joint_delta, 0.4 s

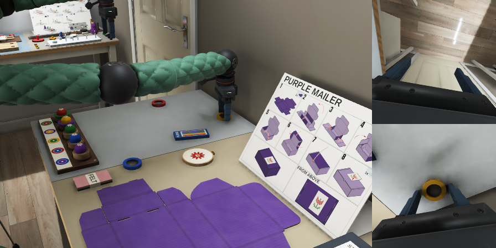R joints 87 21 -94 47 -88 84 -139, 1061 -209 18, 0 0 -100, 25 97 0, 70. L joints 100 58 -89 95 96 -99 37, 811 416 232, 0 0 -100, 0 100 0, 110. Torso joints 543. Base. Camera 321 -1417 647, 39 81 -43, 90 -44 -1

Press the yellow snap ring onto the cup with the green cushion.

R497500500500499497500500 B500500500
